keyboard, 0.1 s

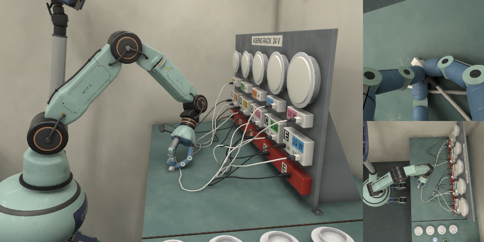R -45 438 918, -35 74 -57, 40 67 63, 5, tips 0 -7 140, 12 2 143, -12 2 143. Base. Camera 1252, -1 29 96, 100 4 0

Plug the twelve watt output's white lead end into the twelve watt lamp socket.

> x5 thumb 0 2 0 index -2 -1 0 middle 1 -1 0
